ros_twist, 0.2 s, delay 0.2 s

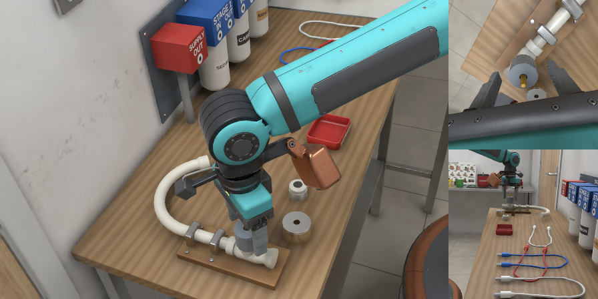R 452 481 91, 0 0 -100, 90 -44 0, 76. Camera 104 885 755, 50 -55 -67, -80 -59 -11

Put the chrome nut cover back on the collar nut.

twist: {linear: {x: -0.038, y: -0.068, z: 0.028}, angular: {x: 0.26, y: -0.41, z: 1.63}}
gripper: {position: 0.076}
